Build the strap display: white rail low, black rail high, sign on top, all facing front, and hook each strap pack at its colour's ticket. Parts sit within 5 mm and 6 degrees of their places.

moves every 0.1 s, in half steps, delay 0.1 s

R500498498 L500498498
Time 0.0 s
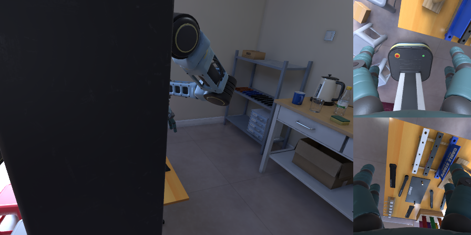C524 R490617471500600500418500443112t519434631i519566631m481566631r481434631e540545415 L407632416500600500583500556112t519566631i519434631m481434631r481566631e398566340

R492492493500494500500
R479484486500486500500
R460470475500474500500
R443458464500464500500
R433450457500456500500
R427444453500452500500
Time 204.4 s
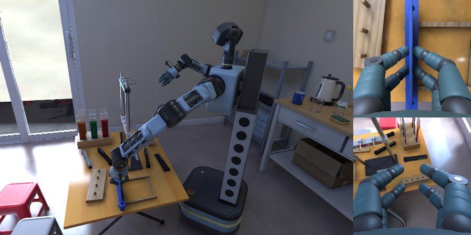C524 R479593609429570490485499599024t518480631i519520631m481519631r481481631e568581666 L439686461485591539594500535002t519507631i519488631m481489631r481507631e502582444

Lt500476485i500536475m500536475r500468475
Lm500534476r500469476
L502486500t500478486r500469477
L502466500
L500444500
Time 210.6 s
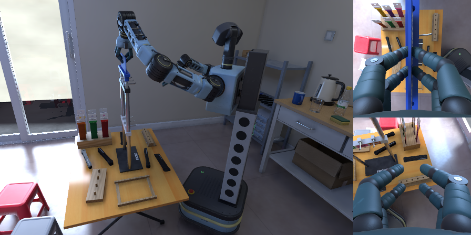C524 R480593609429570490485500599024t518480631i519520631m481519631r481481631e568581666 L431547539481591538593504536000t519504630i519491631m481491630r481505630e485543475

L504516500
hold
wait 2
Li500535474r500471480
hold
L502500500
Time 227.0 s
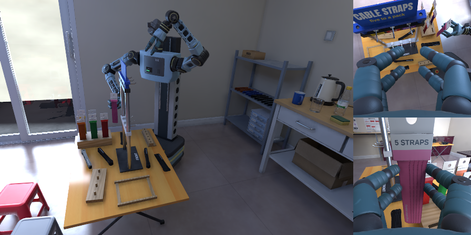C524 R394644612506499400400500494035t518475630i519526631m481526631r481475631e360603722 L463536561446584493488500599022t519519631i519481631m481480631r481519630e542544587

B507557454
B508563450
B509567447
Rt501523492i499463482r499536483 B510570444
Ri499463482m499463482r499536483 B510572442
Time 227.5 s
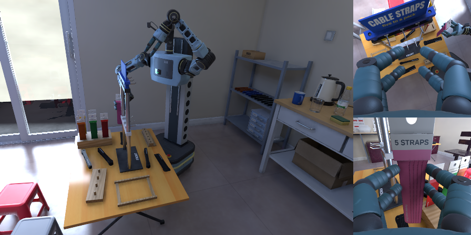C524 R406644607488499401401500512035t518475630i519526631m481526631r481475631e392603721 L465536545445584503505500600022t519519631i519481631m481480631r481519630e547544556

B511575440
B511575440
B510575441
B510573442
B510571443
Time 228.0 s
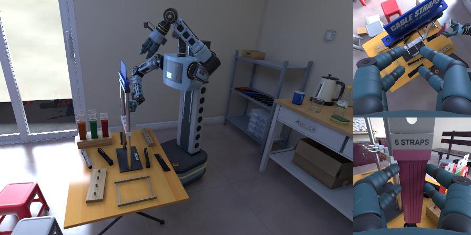C524 R418644599468499405405500532035t519475630i519526631m481526631r481474631e429603713 L463536525447584515526500596022t519519631i519481631m481480631r481519630e545544519

B509568445
B508564448
B508560453
B507554457
B506548462
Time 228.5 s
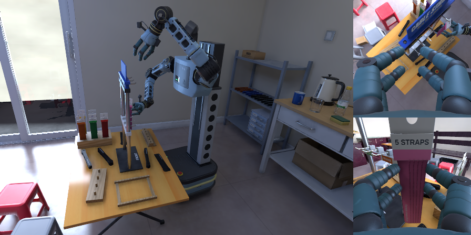C524 R427644590452499412412500548035t519475630i519526631m481526631r481474631e453603703 L458536510450584523542500591022t519519631i519481631m481480631r481519630e539544494

B505541467
B504534473
B502526479
Rt499522492i499462481m499463481r499536483 B501518486
B501510492
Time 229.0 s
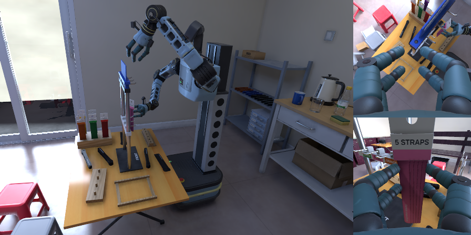C524 R432644583442499418418500558035t519475630i519526631m481526631r481474631e472603692 L453536500454584529553500585022t519519631i519481631m481480631r481519630e532544474

hold
hold
hold
hold
hold
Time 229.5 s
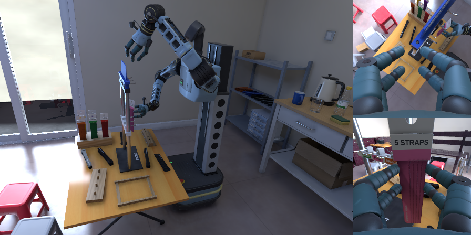C524 R432644583441499419419500559035t518474630i519526631m481526631r481474631e472603691 L452536500454584529553500585022t519519631i519481631m481480631r481519630e531544473

hold
hold
hold
R515512483498510500500
R529528460496520500500
R549546433494532500500
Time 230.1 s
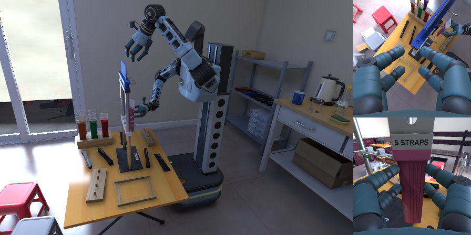C524 R432644583441499419419500559035t518474630i519526631m481526631r481474631e472603691 L452536500454584529553500585022t519519631i519481631m481480631r481519630e531544473

R563556412492542499500
R576560399494550502500
R582556390496554500500
R577546381500556498500
R565532378504554496500
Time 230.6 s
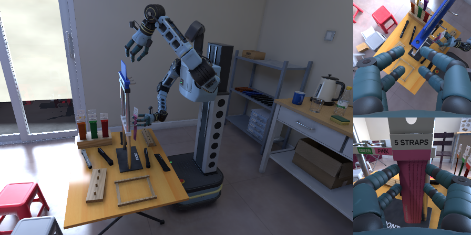C524 R444655565420494440440503580035t518474630i519526631m481526631r481474631e484630665 L452536499454584529553500585022t519519631i519481631m481480631r481519630e531544473

R544520389508548495500i499463481m499463481r499536482
R529510406511538493500i499463481m499463481r499536482
R517504437i499463481m499463481r499536482
R508500467504512494500t501522493i499463482m499463482r499536483
Ri499463482m499463482r499537483
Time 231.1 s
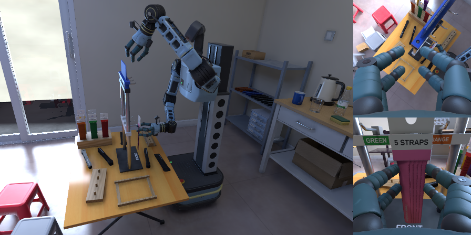C524 R450659547407499464464500593035t518474630i519526631m481526631r481474631e495636639 L453536499454584529553500585022t519519631i519481631m481480631r481519630e531544473

R502498498500502498500i499463481m499463481r499537482
Ri499463481m499463481r499537482
Ri499463481m499463481r499537482
R498498500i499463481m499463481r499537482
R488498495500502498500i499463481m499463481r499537482
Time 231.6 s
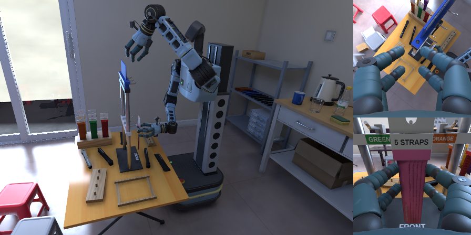C524 R451659546406500465465500594035t519474630i519526631m481526631r481474631e496637638 L453536499454584529553500585022t519519631i519481631m481480631r481519630e531544473

R477496488i499463481m499463481r499537482
R469498486500504498500i499463481m499463481r499537482
R469500486500502498500i499463481m499463481r499537482
R471504490i499463481m499463481r499537482
R473508492
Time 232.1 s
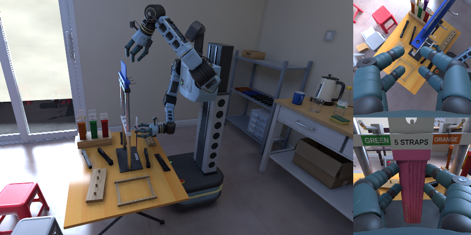C524 R446659544406501467467500594035t519474630i519526631m481526631r481474631e494636635 L453536499454584529553500585022t519519631i519481631m481480631r481519630e531544473

R473508492
R475508492
R477510492
R480510495
R486508497
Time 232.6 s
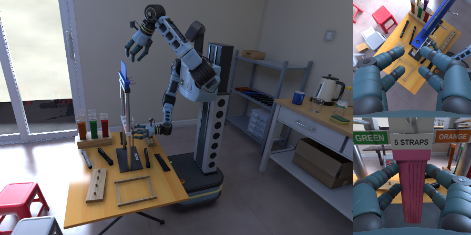C524 R441660542406501467467500594035t519474630i519526631m481525631r481474631e493635633 L453536499454584529553500585022t519519631i519481631m481480631r481519630e531544473

hold
hold
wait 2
Rt500511497i499480493m499480493r499520493
Rt500501500i500501500m500501500r500501500
Rt500498500i500502500m500502500r500498500
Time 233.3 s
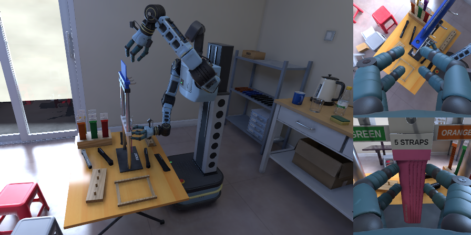C524 R440661541406501467467500594037t519473630i519527631m481526631r481473631e492635632 L453536499454584529553500585022t519519631i519481631m481480631r481519630e531544473

Rt500496500i500504500m500504500r500496500
Rt500496500
hold
Ri500502500m500502500r500498500
hold
R506506502t499499500
R514520507m500501500
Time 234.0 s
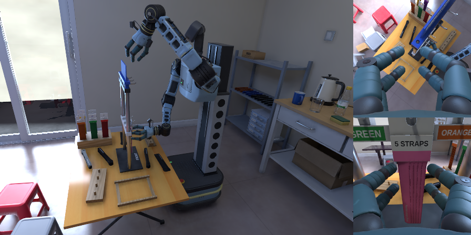C524 R440661542406501467467500594046t519469631i519531631m481531631r481469631e492635632 L453536499454584529553500585022t519519631i519481631m481480631r481519630e531544473

R527530512
R545528519
R550524530500496500500
R543518541500488500500
R530516554500478500500e480502579
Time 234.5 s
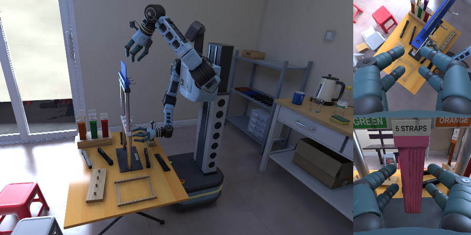C524 R445666544406501466466500594047t518468631i519531631m481531631r481469631e495636633 L453536499454584529553500585022t519519631i519481631m481480631r481519630e531544473

R517516567500468500500
R512512581500462500500
R517506592500456498500
R521500592502458498500
R520496584504462496500
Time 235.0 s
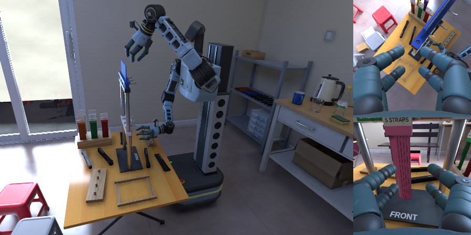C524 R450669557416502446446500584047t518468631i519531631m481532631r481469631e487633658 L452536499454584529553500585022t519519631i519481631m481480631r481519630e531544473

R515494563504472498500
R509496539
R505496518500492500500
hold
hold
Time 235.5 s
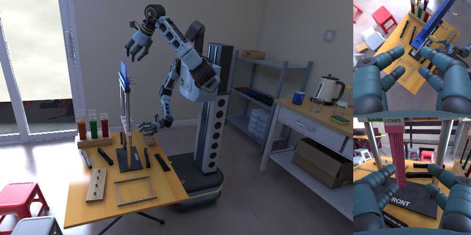C524 R453668567425505434434500575047t518468631i519531631m481532631r481469631e484628669 L452536499454584529553500585022t519519631i519481631m481480631r481519630e531544473

hold
hold
B499495504
B499486511
B498475520
B497466528
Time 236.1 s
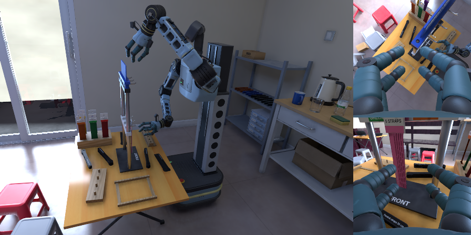C524 R452668568427505432432499574047t518468631i519531631m481532631r481469631e480628672 L454536500453583529552500586022t519519631i519481631m481480631r481519630e533544478

B496457536
B496448542
B496441548
B496436553
B496432556
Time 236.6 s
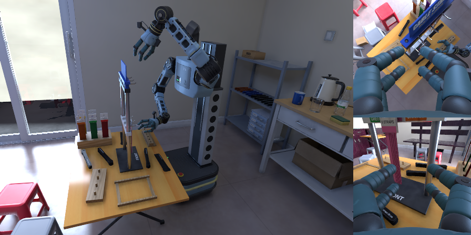C524 R450668578436505424424500565047t518468631i519531631m481532631r481469631e466628683 L459536511450584523541500591022t519519631i519481631m481480631r481519630e541544496

B496428558
B496427559
B496428559
B496430557
B496434554
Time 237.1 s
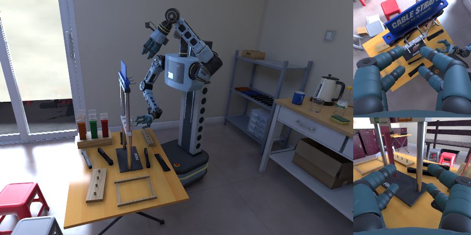C524 R442668592453505412412500547047t518468631i519531631m481532631r481469631e436628699 L466536529446584512521500598022t519519631i519481631m481480631r481519630e549544531

B496439550
B496445545
B496453539
B497462532
B498471524
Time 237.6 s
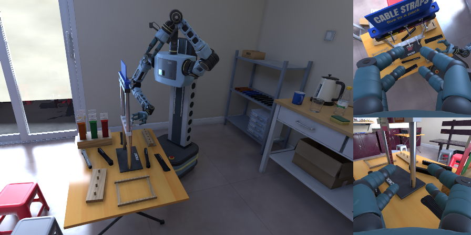C524 R434668604470505405405500530047t518468631i519531631m481532631r481469631e407628707 L468536546445584501503500600022t519519631i519481631m481480631r481519630e549544565

B498481516
B499491507
B501492504
B504484506
B507471513
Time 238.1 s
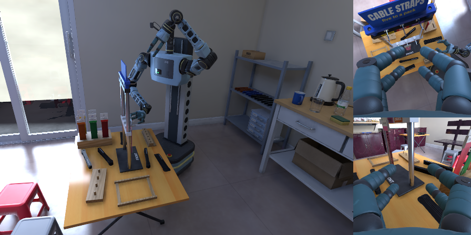C524 R431668606474505404403499526047t518468631i519531631m481532631r481469631e399628709 L469536549445583499498500600022t519519631i519481631m481480631r481519630e547544571

B510459518
B512449522
B514441525
B516437527
B517435528
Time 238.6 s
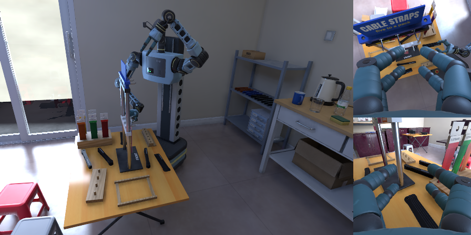C524 R416668610480505402402500520047t518468631i519531631m481532631r481469631e379628711 L456536556445584496492500600022t519519631i519481631m481480631r481519630e535544582

B516436528
B515440527
B513447523
B510456519
B507467514
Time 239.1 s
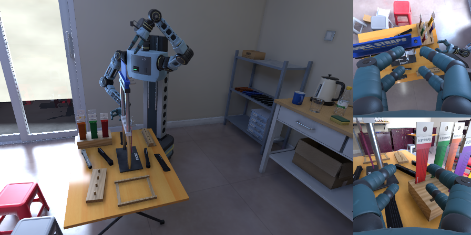C524 R392668614489505401401500511047t518468631i519531631m481532631r481469631e346628711 L437536565446584490482500598022t519519631i519481631m481480631r481519630e514544598

B505480509
hold
hold
hold
hold
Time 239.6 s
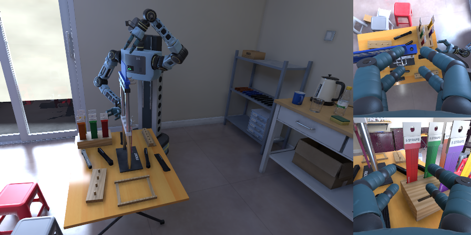C524 R386668615492505400400500508047t518468631i519531631m481532631r481469631e337628710 L433536566446584489480500598022t519519631i519481631m481480631r481519630e507544602

hold
hold
hold
hold
R474504498498490500500t500497500i500503500m500503500r500497500
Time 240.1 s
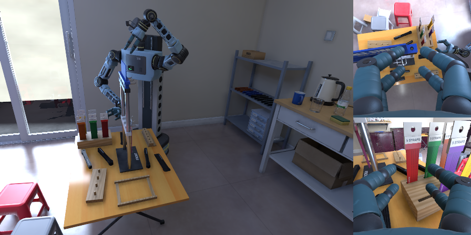C524 R386668615492505400400500508047t518468631i519531631m481532631r481469631e337628710 L432536566446584489480500598022t519519631i519481631m481480631r481519630e507544602

R444510494496480498500
R405514489496466498500
R379516485496456498500
R365514482498452500500
R363512480500450502500
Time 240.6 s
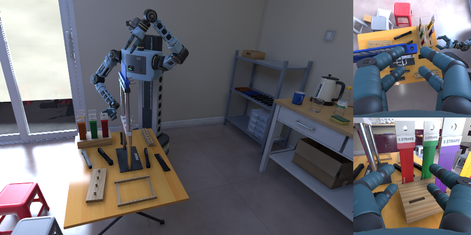C524 R373670613510502400400501490052t518465630i519534631m481534631r481466631e324618709 L432536566446584489480500598022t519519631i519481631m481480631r481519630e507544602

R377508479502456502500
R399506481504462502500
R433504487
R462502493504486500500
hold
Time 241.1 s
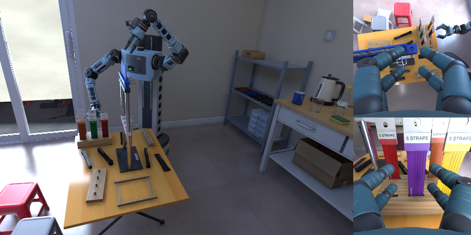C524 R353672610534503406406500466053t518465630i519534631m481534631r481466631e317609705 L432536566446584489480500598022t519519631i519481631m481480631r481519630e507544602

hold
hold
hold
R507498482
R514498467498500502500
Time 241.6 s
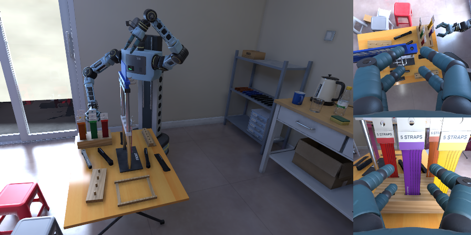C524 R352672609536504407407501464053t518465630i519534631m481534631r481466631e317609704 L432536566446584489480500598022t519519631i519481631m481480631r481519630e507544602

R522498451
R524498444
R524498442
R522498445500502500500
R515500461
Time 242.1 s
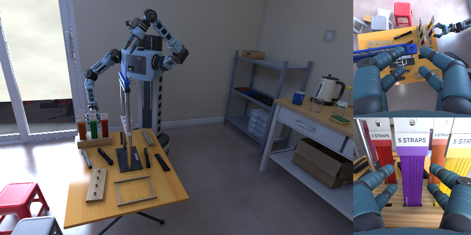C524 R356671599536503407407500464053t518465630i519534631m481534631r481466631e320612697 L432536566446584489480500598022t519519631i519481631m481480631r481519630e507544602

hold
hold
hold
hold
Rt500506500i500494500m500494500r500506500
Rt500504500i500498500m500498500r500502500
